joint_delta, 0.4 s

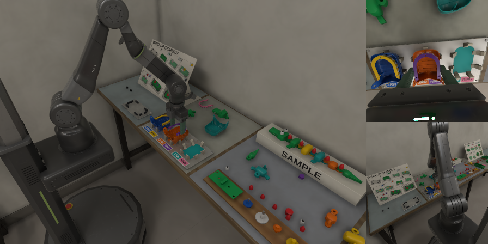R joints 20 42 96 0 42 -19, 465 -212 71, 0 0 -100, -1 -100 0, 68. Torso joints 442. Base. Camera -87 -967 815, 49 63 -61, 78 -62 -1

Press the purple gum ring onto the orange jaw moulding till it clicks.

R500511502500486500490 B500500500
